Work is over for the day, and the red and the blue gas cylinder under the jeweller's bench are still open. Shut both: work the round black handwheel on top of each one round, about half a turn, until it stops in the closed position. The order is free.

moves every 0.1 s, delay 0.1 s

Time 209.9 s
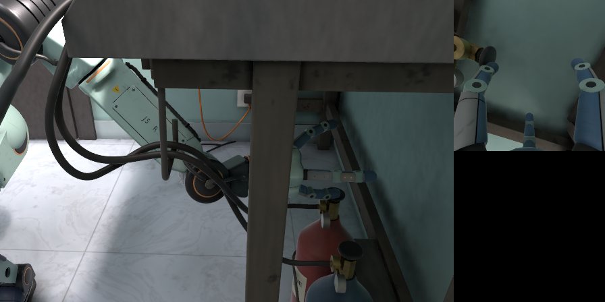C531 R549603410596509528512401488138t500433652i571541647m429541647e427538404

R493515511500496504500
R494516512500497503500t500456476
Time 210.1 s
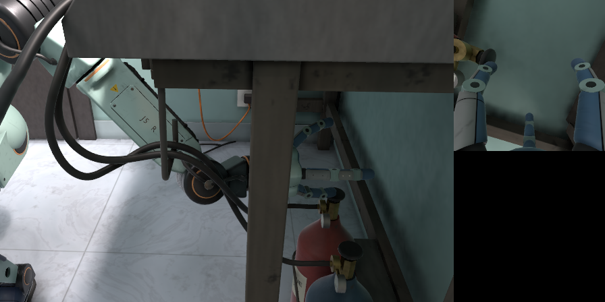C531 R548603411595509530513401488139t500431651i571541647m429541647e428537403

R496517513501497503500
R498517513
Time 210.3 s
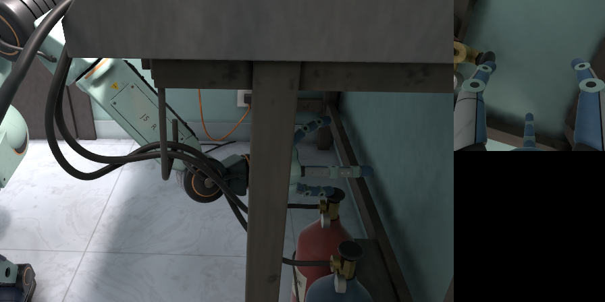C531 R548602413594509532513401489140t500430650i571541647m429541647e428536404

R500518513
R501518512501500503500
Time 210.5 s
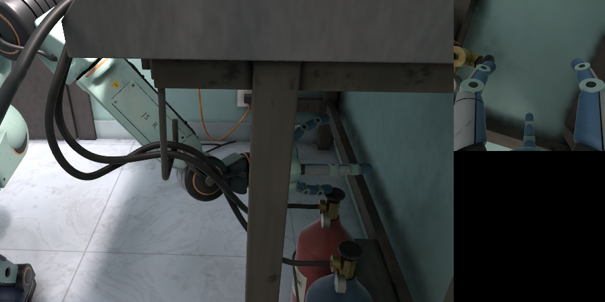C531 R548602414594510533514402489140t500430650i571541647m429541647e428536404

R502518510501502502500
R503518509t500457476
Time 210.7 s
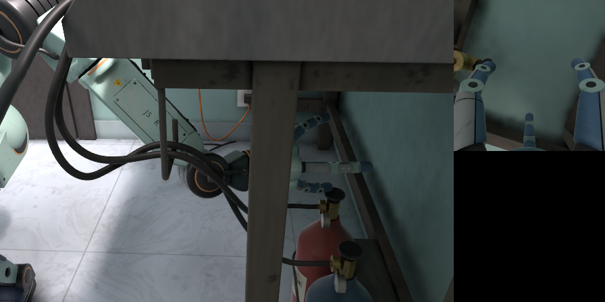C531 R549602416594510532515402489140t500430650i571541647m429541647e428536405

R503518507500503502500
R503518505500504502500t500457476
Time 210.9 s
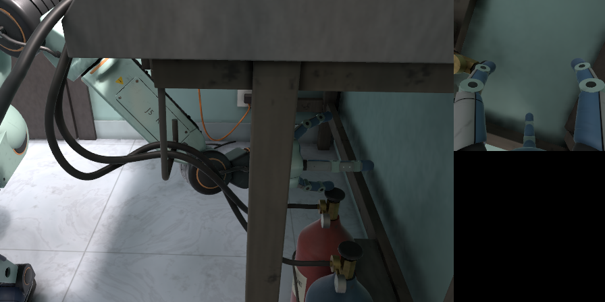C531 R550602417595510531515402489140t500430649i571541647m429541647e429536407

R504518503500504501500t500456476
R504519502500504501500
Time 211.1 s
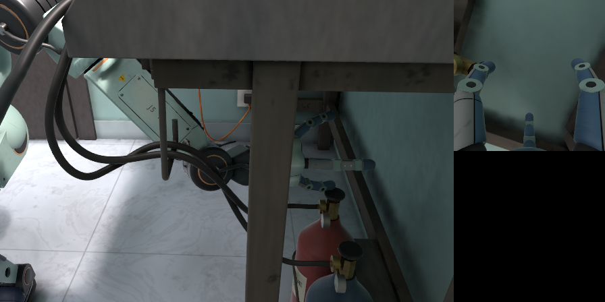C531 R551602417595511528515402488140t500429649i571541647m429541647e429536408

R503519500500504501500t500456476
R503519499500504500500
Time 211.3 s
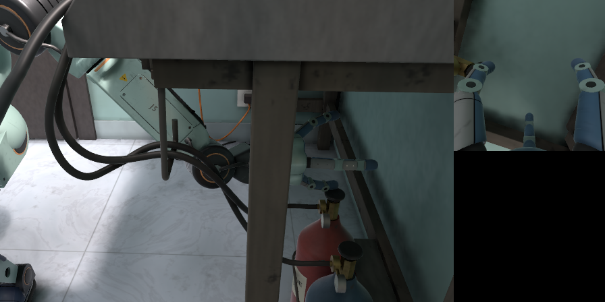C531 R552602417596511525515402487141t500428649i571541647m429541647e429536409

R503520497499504500500
R502520496498504499500
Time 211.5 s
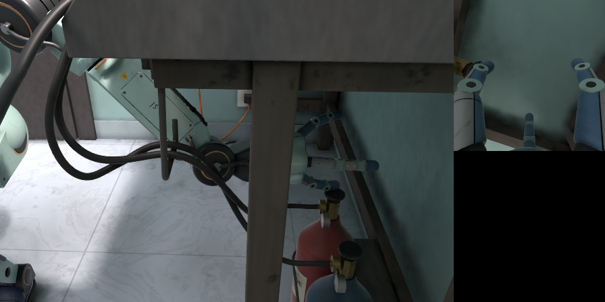C531 R553602416597512523515402486142t500427649i571541647m429541647e430536409

R501521494
R500521494497503499500
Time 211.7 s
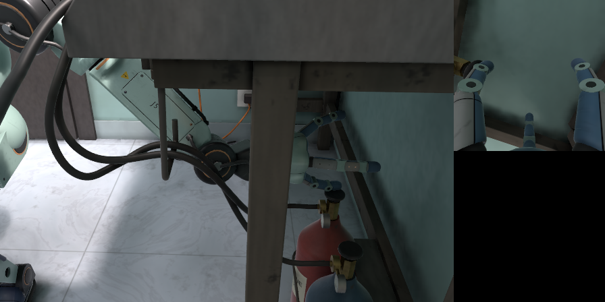C531 R554602415597511521514402485142t500427649i571541647m429541647e429537410

R498521495
hold
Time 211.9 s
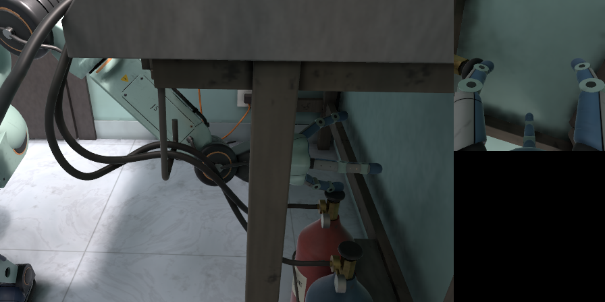C531 R554602415598511519514402484142t500427649i571541647m429541647e429538410

hold
R500509495496499497500
